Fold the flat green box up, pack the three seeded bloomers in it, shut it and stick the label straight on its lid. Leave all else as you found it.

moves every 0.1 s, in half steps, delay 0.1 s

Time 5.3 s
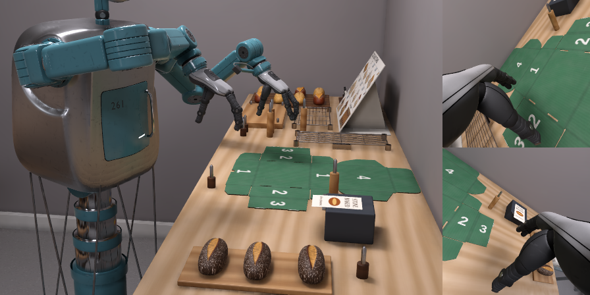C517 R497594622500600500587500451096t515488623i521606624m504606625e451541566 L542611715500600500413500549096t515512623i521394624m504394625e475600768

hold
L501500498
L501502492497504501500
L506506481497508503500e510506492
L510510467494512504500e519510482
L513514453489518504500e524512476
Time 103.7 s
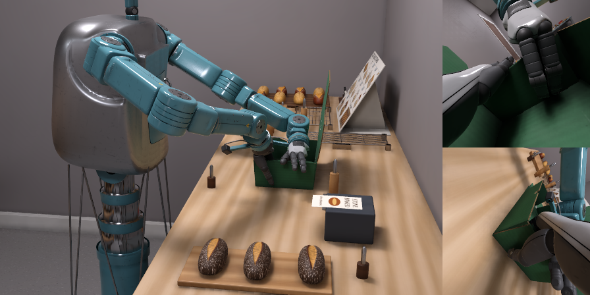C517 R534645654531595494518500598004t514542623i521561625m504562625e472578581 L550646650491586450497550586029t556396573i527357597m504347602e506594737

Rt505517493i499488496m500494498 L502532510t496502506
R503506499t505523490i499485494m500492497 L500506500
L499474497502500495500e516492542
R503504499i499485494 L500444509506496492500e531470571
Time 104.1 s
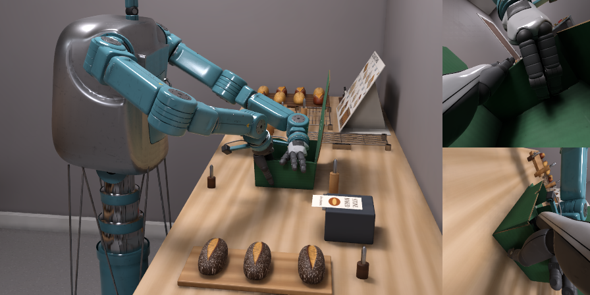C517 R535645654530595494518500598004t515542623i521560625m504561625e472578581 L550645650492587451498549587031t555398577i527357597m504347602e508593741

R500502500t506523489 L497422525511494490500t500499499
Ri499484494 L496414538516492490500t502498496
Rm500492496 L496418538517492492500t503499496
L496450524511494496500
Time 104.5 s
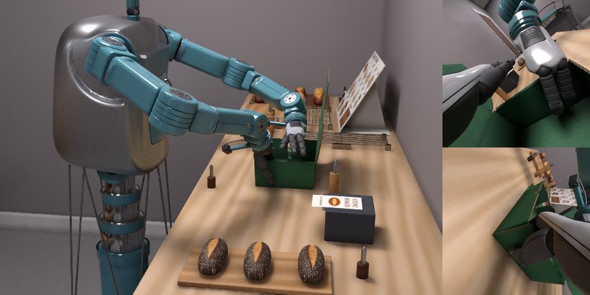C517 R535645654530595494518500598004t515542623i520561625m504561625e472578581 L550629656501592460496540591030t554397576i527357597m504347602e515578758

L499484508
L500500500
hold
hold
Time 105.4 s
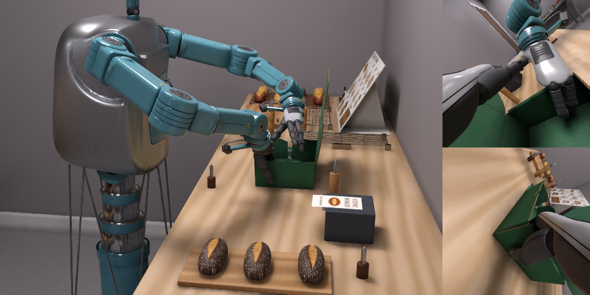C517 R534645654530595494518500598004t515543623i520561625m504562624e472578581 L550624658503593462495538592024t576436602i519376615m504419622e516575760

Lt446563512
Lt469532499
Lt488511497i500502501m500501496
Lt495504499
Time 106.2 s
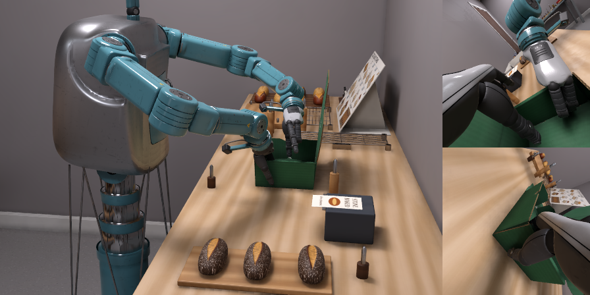C517 R534645654530595495518500598004t515542623i520561625m504562624e472578581 L549624660503593463495537593066t515510623i515400625m506456575e516573763

R497504483 L488464574508498501500t500489500i500510494e500446568
R494504471 L490464585508498501500i500511489e491452577
R490504460 L495472592510500502500i501512483e483466576
R487504452 L502484597510500502500t500500497i500504492e478478573
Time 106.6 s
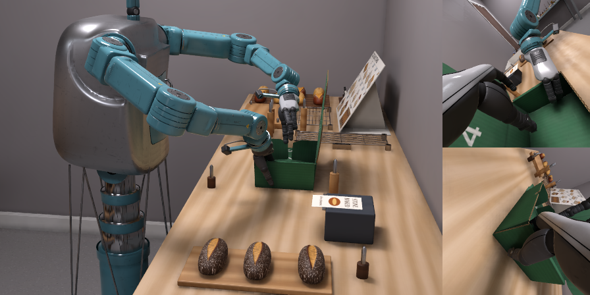C517 R534645650530595495518500598004t515543623i520561625m504562625e469577578 L547616676503595468494532595044t516495625i515417617m506456575e515563779

R487504450 L505492599511500500500t500496493i500503493
R487504452 L508498598511498500500t500489485
R487504450 L510498599510498502500t501489490i500502500
R487504450 L510498590508500501500t500493501i501507498m500500498
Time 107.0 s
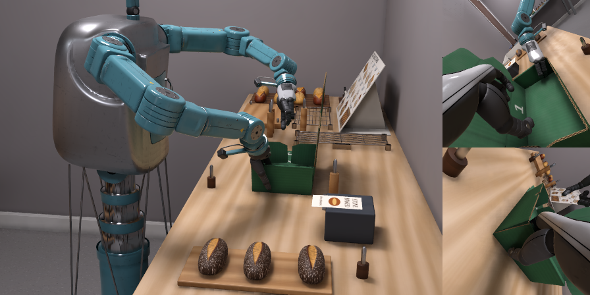C517 R531645641530595495518500598004t515543623i520561625m504562625e463576574 L549615698503597475492525597033t516487615i516422608m506456575e508561793

R487504450 L508500570506500501500t499503501i500500499m500500499e479492537
R487504450e473488481 L504500544t500500495i500498500
R487504450 L502500519504500502500t499494493i500503499m500500499
R488504455t505520491i500482493 L500500504502500501500t499502497i500499500m500500501
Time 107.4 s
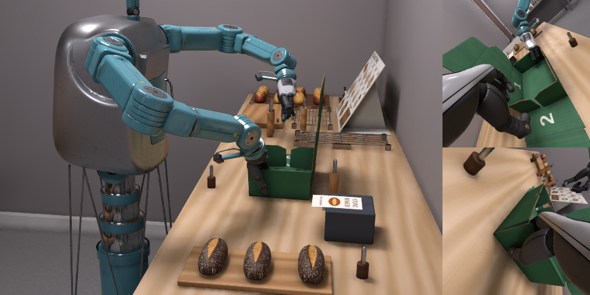C517 R528645631530595495518500598003t515543623i520561625m504562625e457574570 L550615711503598479492522597030t516485612i516423608m506456573e505560799

R491504463 Lt500502499i500499500
R495504473 Lt501502497
hold
Li500499500
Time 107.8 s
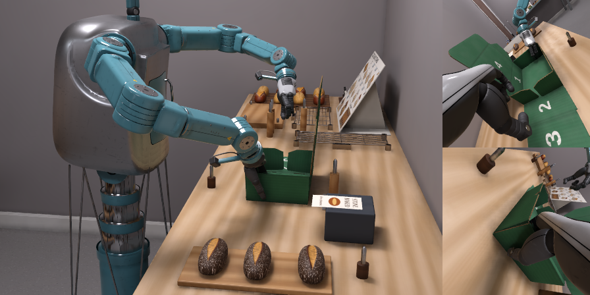C517 R527645625530595495518500598004t515543623i522561625m504562625e454573568 L549615712503598479492521597030t516485608i516423608m506456574e505560799

hold
hold
Rt503512495i499490496m500495498 L505510502502500501500
Rt500501500i500499500m500499500 L509518504
Rt500499500i500501500m500501500 L508522506503500499500
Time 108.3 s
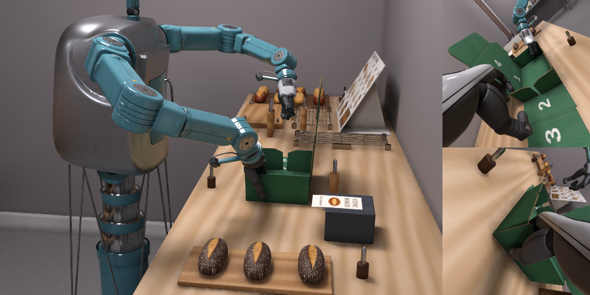C517 R527645625530595495518500598005t515542623i521562625m504562625e454573568 L550617712502598480492520598030t516484607i516422608m506456574e505561798

Rt500498500i500501500m500502500 L508522506504500500500
Rt500498500i500502500m500502500 L512528508504500500500
R501498498t500498500i500502500m500502500 L514532508504500500500
R502480501501500503500t500488501i500508500m500508500 L513534510504500500500
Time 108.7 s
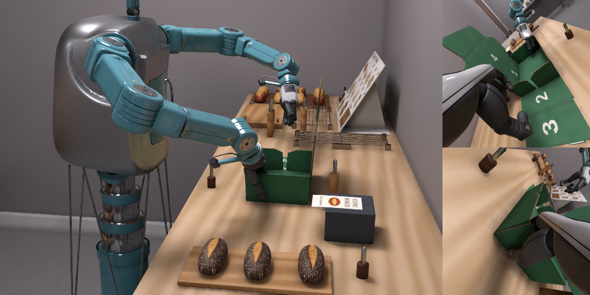C517 R527645625530595494518500598010t515540623i522565625m504565625e454573568 L553622714502598483492517598030t516484607i516422608m506456574e506564797

R504458502502500505500t500481501i500514500m500513500 L512536512504500500500
R505438502500500509500t500478501i500517500m500516500 L512536512504500500500
R507426503501500512500t500478500i500517500m500517500 L512536512504500500500
R509422504503500512500t500482500i500514500m500515500 L510538511504500500500
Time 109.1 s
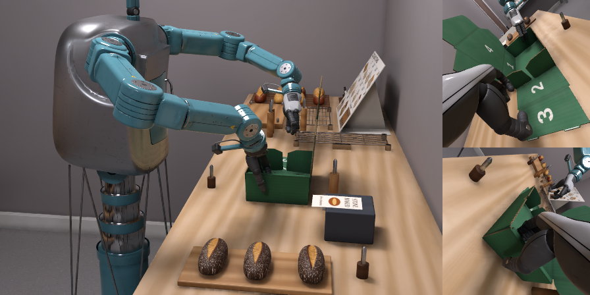C517 R528633625524597495518500598051t515517625i522583626m504582625e455569568 L555630716502599486492514599030t516484607i516422608m506456574e506567795

R508426506503502512500t500488500i500507500m500509500e516470503 L508538510504500500500e505510489
R514452513504514511500m500502500 L508538510504500500500
R519484522504526511500 L508538510504500500500
R525498531506540511500 L504540511504500500500
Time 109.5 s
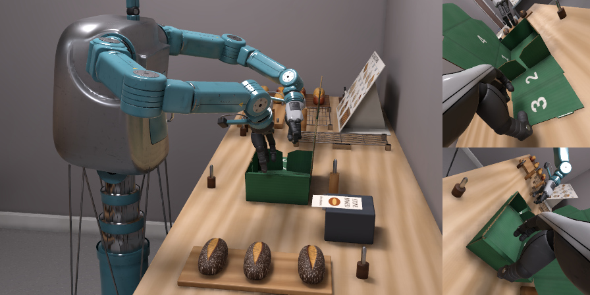C517 R530623628516599496528499596070t515505624i522590626m504590625e459565569 L557638719502599489492511599030t516484607i516422608m506456574e507570793

R530500536508550512500 L502538510504500500500
R531498538508552510500 L502538510
R531500538508552510500 L502538510504500502500
R528510535508552512500e533494519 L501534507
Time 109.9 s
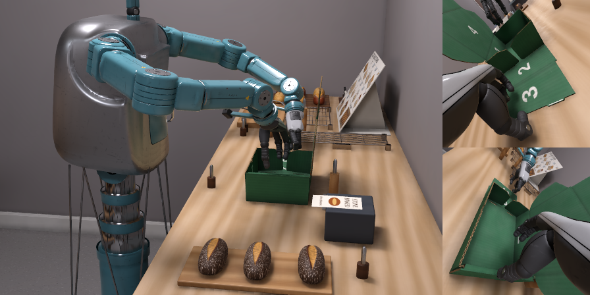C517 R536623636506600497561499579070t515504624i522590626m504590625e465565572 L557647721501600492492508599030t516484607i516422608m506456574e507575791

R525524531508548512500 L501528503
R516554523506530507500 L500520500
R509584515 L500512500
R504598511 L500506500
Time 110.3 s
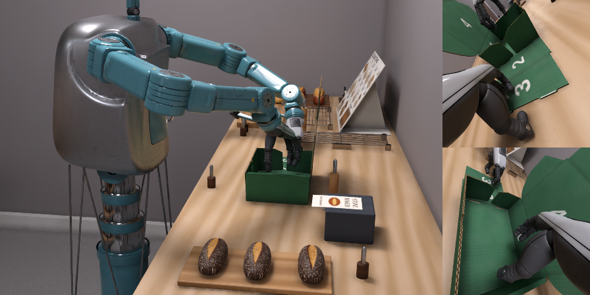C517 R540633641499600500577500563070t515504624i522590626m504590625e471569577 L558651722501600492492508599030t517484607i516422608m506456574e507577790

R501596507 Lt499500500
R501572503
R500542500 Lt499500500
R497530497
